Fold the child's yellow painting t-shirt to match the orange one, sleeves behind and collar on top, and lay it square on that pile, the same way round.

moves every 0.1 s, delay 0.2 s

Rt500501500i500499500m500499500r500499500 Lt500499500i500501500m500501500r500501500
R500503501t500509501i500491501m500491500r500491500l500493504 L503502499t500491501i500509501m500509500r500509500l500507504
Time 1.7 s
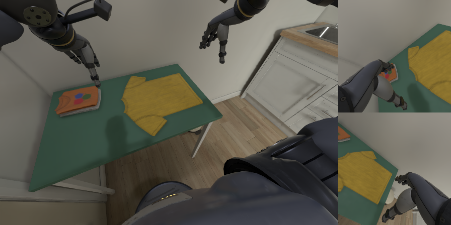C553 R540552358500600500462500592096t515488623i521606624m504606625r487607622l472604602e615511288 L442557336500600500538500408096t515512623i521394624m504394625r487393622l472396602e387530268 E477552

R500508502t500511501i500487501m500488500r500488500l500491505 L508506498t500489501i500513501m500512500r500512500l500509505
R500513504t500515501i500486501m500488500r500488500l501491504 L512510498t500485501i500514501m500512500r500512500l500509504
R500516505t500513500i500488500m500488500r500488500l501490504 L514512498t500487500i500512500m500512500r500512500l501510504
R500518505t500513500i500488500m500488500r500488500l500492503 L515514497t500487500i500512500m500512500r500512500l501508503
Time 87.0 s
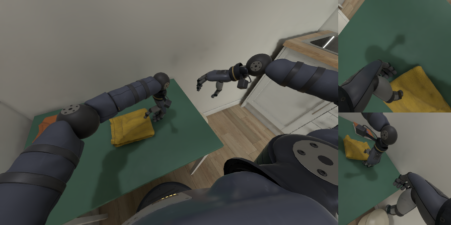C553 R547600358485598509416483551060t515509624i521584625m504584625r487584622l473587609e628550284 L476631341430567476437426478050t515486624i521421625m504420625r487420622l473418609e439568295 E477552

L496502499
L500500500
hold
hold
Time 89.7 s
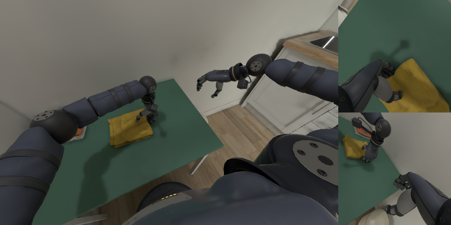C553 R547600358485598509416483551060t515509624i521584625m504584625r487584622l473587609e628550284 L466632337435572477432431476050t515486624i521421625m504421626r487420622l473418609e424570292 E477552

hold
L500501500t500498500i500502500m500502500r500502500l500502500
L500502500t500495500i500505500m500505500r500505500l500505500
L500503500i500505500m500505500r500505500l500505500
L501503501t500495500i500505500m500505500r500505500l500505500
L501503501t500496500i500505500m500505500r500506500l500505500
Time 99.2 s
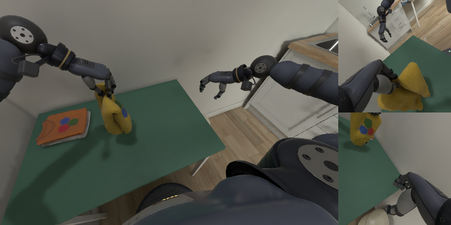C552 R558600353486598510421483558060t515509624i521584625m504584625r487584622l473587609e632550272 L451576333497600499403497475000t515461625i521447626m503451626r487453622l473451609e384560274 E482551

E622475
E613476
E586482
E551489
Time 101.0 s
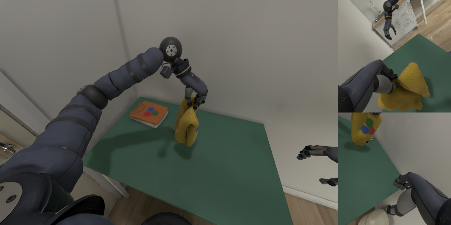C544 R621602289495598517475483595060t515509624i521584625m504584625r487584622l473587609e629553179 L525578341498600501404498528000t515461625i521447626m503451626r487453622l473451609e434562335 E520543

L501496504500490500500
L500496504500489500500
L500496504500489499500
L500496505500489499500
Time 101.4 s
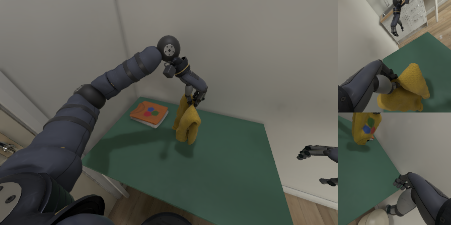C544 R621602289495598517475483595060t515509624i521584625m504584625r487584622l473587609e629553179 L526576343498600501401498513000t515461625i521447626m503451626r487453622l473451609e433561335 E520543

L499496505500488499500
L499496505500488500500e494492499
L500496506500487500500
L500496506500487499500
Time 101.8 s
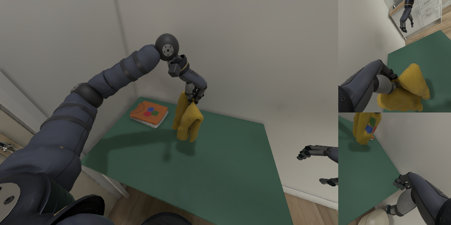C544 R621602289495598517475483595060t515509624i521584625m504584625r487584622l473587609e629553179 L526574345500600500400500496000t515461625i521447626m503451626r487453622l473451609e431559335 E520543

L499497506500487499500
L499496507500486499500
L498496507501485499500
L497496508501485500500
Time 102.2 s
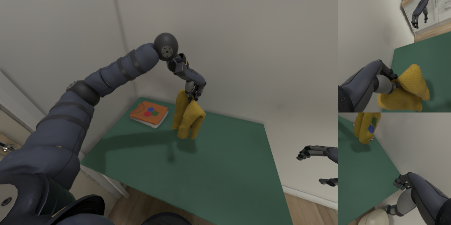C544 R621603289495598517475483595060t515509624i521584625m504584625r487584622l473587609e629553179 L526573348500600500403500476000t515461625i521447626m503451626r487453622l473451609e429557334 E520543

L495497509501486500500
L494497510501485499500
L492497510501484499500
L491496511500484499500
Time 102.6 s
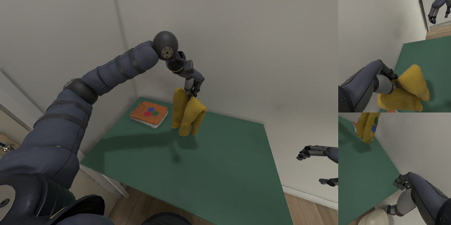C544 R621603289495598517475483595060t515509624i521584625m504584625r487584622l473587609e629553179 L524572352501600501411502455000t514461625i521447626m503451626r487453622l473451609e428556334 E520543

L490496512500484499500
L489497512501484500500
L488498512501484500500
L488498513501484499500
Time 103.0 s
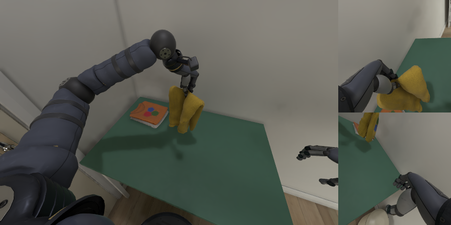C544 R621603289495598517475483595060t515509624i521584625m504584625r487584622l473587609e629553179 L520570357502600502425503434000t514461625i521447626m503451626r487453622l473451609e426554334 E520543

L487498513501484499500
L487498513501484500500
L487498513501484500500
L487499513501484499500e498495499
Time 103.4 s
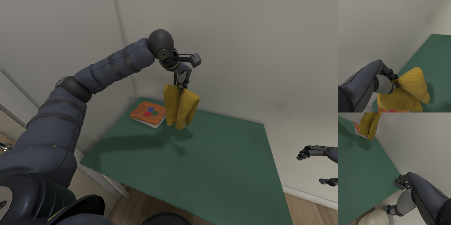C544 R621603289495598517475483595060t515509624i521584625m504584625r487584622l473587609e629553179 L515570363503600504443505418000t514461625i521448626m503451626r487453622l473451609e425553333 E520543

L487500513501483499500e498493499
L486500513502483500500e500497500
L486499514503484500500e500498500
L486500514502484500500
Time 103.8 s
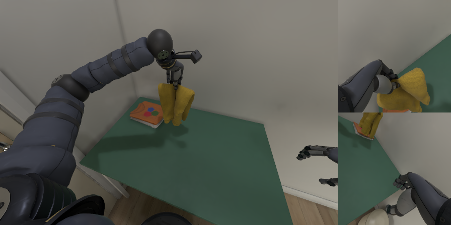C544 R621603289495598517475483595060t515509624i521584625m504584625r487584622l473587609e629553179 L509569369503600506465507406000t514461625i521448626m503451626r487453622l473451609e424551333 E520543

L484500514502484501500
L484500514502485501500
L483500514502485500500
L483500514502485500500
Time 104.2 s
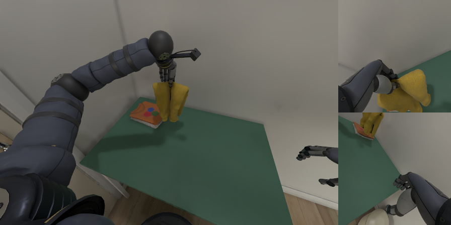C544 R621603289495598517475483595060t515509624i521584625m504584625r487584622l473587609e629553179 L502570375500600510489510401000t514461625i521448626m503451626r487453622l473451609e424551333 E520543

L483500514503485500500
L483499513503485500500
L482500513502486501500
L482500513502486501500
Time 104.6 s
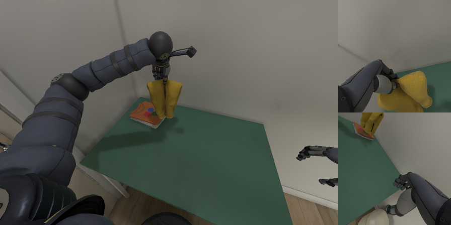C544 R621603289495598517475483595060t515509624i521584625m504584625r487584622l473587609e629553179 L495570382498599513511513402000t514461625i521448626m503451626r487453622l473451609e424551333 E520543

L481500513502486500500
L481500512502487500500e498495499
L482500511502487501500e498496499
L482499511502488501500
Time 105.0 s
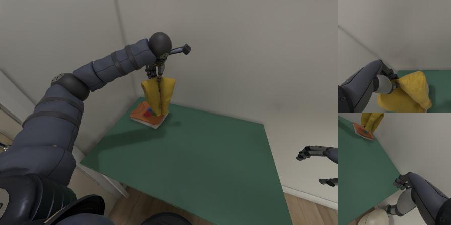C544 R621603289495598517475483595060t515509624i521584625m504584625r487584622l473587609e629553179 L487570387495599515532516407000t513461625i521448626m503450626r487453622l473451609e424550333 E520543

L482500511503489501500
L481500511503490502500
L480501510503491502500
L480501510503491502500
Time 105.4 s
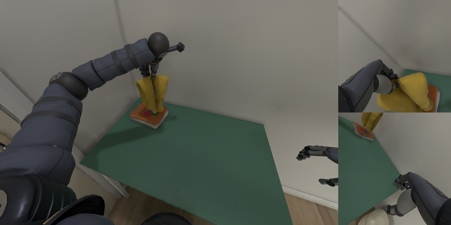C544 R621603289495598517475483595060t515509624i521584625m504584625r487584622l473587609e629553179 L479570393491598518547520414000t513461625i521448626m503450626r487453622l473451609e423550332 E520543

L481501510503491502500
L482501509502492502500
L483501509502493502500
L483501508502493502500
